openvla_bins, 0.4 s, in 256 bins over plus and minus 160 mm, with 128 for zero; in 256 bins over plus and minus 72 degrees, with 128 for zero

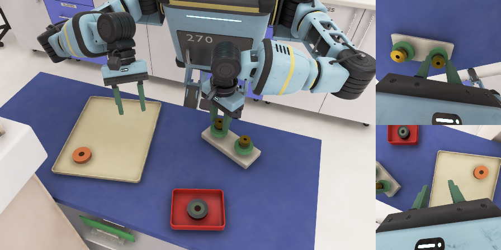R -150 -46 795, 11 93 35, -97 18 -15, 48. L 92 -10 846, 1 67 74, -67 -55 51, 37. Base. Camera 697, -1 -67 -74

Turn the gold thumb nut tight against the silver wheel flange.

128 128 128 128 128 128 111 128 128 128 127 72 68 85 128 128 128
